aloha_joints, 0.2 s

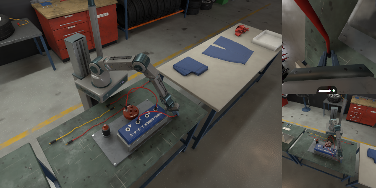R joints -6 62 12 92 26 -7 57, 694 186 24, 50 21 -84, -82 -20 -54, 14. Torso joints 569. Base. Camera 873 -702 1117, -36 60 -71, 84 55 4
[-0.106, 1.087, 0.214, 1.609, 0.451, -0.120, 0.988, 0.13, 0.569, 0.000, 0.000, 0.000]

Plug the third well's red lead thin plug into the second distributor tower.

[-0.108, 1.071, 0.214, 1.627, 0.454, -0.127, 0.989, 0.00, 0.569, 0.000, 0.000, 0.000]
